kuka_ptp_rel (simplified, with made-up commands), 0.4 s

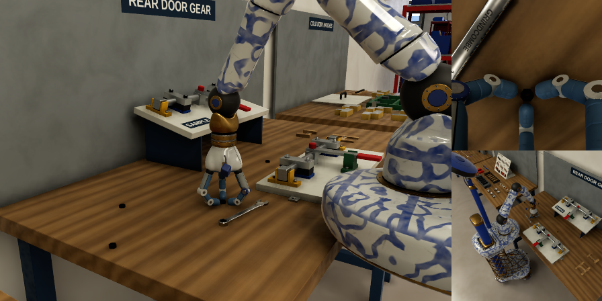R joints -11 40 -5 114 7 26 -5, 477 54 -1, 1 0 -100, 99 11 1, 23, tips 0 -20 132, 17 10 132, -17 9 132. Torso joints 579. Base. Camera -4 796 376, 52 -81 -26, -84 -54 0

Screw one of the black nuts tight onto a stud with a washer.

PTP_REL {A1 -0.06, A2 -0.03, A3 -0.10, A4 0.03, A5 0.05, A6 0.07, A7 0.17}
GRIP(13.1)
SET_thumb({thumb_x 0.0, thumb_y 5.2, thumb_z 0.5})
SET_index({index_x -4.2, index_y -2.4, index_z 0.7})
SET_middle({middle_x 3.8, middle_y -2.5, middle_z 0.6})
